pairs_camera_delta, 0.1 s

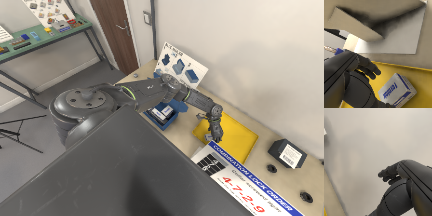R 520 64 303, 7 18 98, 19 -97 16, 81, tips 13 -10 103, 18 89 104, 3 90 105, -11 90 102, -24 88 86. L 312 171 679, 21 46 86, -17 -85 50, 56, tips 13 -5 105, 18 -73 106, 4 -74 106, -11 -73 102, -22 -73 92. Base. Head 42 60. Camera 1601, 0 -50 -87

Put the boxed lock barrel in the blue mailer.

R: position x=+0 y=+0 z=+0 thumb thumb_x=+0 thumb_y=+0 thumb_z=+0 index index_x=+0 index_y=+0 index_z=+0 middle middle_x=+0 middle_y=+0 middle_z=+0 | L: position x=+0 y=+15 z=+27 rotation rx=+0.2 ry=+0.1 rz=-0.1 grip=+1 thumb thumb_x=+0 thumb_y=+0 thumb_z=+0 index index_x=+0 index_y=-1 index_z=+0 middle middle_x=+0 middle_y=+0 middle_z=+0 ring ring_x=+0 ring_y=+0 ring_z=+0 little little_x=+0 little_y=-3 little_z=-1 | base forward=+0 left=+0 turn_left=+0.0 | head pan=-0.1 tilt=+0.0
